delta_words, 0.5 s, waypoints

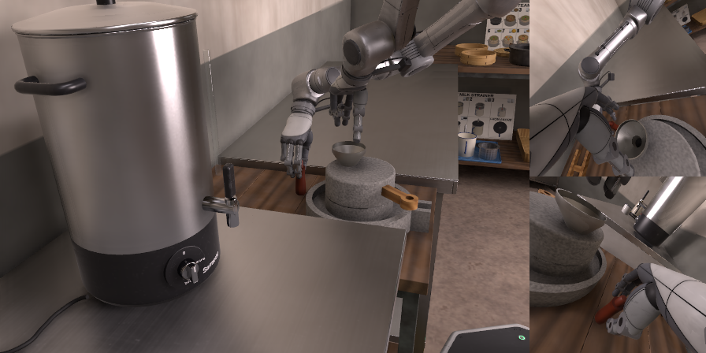R 68 514 1137, -2 100 -9, -43 -9 -90, 42, tips 14 22 134, 26 79 135, 7 80 135, -11 43 72. L 180 365 1027, -1 100 1, 20 1 -98, 101, tips 9 8 134, 25 -110 136, 6 -110 135, -11 -43 71. Base. Camera 1366, -2 42 91, 100 5 0

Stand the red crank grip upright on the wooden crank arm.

R right 1 down 1 close 29t502515500i500487500m500486500r500500500 L up 1 close 32t503482500i500516500m500518500r500500500
